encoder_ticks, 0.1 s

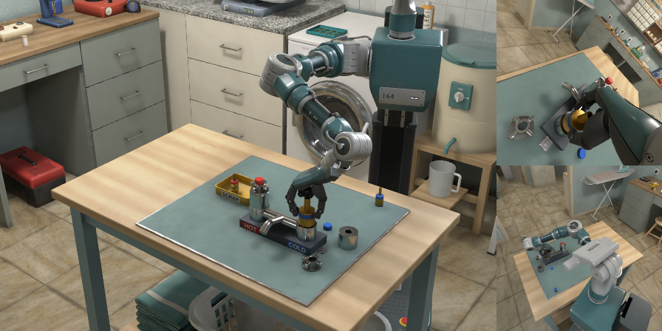R joints 100 25 -112 78 83 -105 147, 593 -177 109, 0 1 -100, -13 -99 -1, 40, tips 15 19 124, 24 74 125, 6 74 126, -10 40 66, -22 39 60. Torso joints 674. Base. Camera 2014 59 1001, -85 -23 -47, -26 97 -1
3180,2333,771,2932,2993,849,3720,40,15,19,124,24,74,125,6,74,126,-10,40,66,-22,39,60,674,0,0,2048

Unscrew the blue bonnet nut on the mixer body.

3156,2287,780,2796,3095,787,3856,22,15,23,124,24,69,125,6,68,126,-10,40,65,-22,39,60,674,0,0,2048
